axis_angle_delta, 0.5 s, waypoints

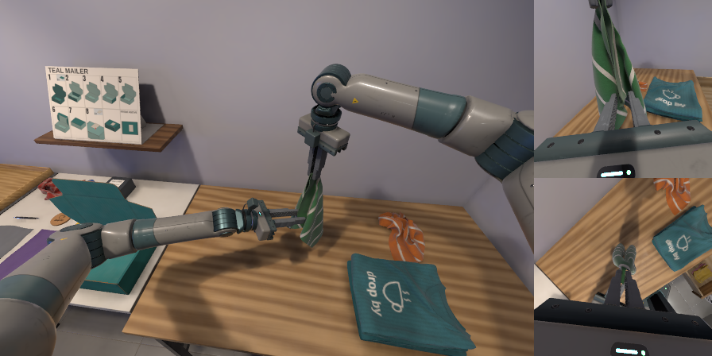R 646 -58 1271, 9 0 -100, -71 -70 -6, 10. L 618 -30 1099, 44 -85 -29, -89 -47 1, 27. Base. Head 8 40. Camera 142 13 1666, 76 11 -65, 14 -99 0

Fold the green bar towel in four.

right position: 0.0 0.0 0.0; gripper: 0.5
left position: -0.1 0.1 0.4; gripper: 0.5
base: 0.0 0.0 0.0
head: -0.2 0.1
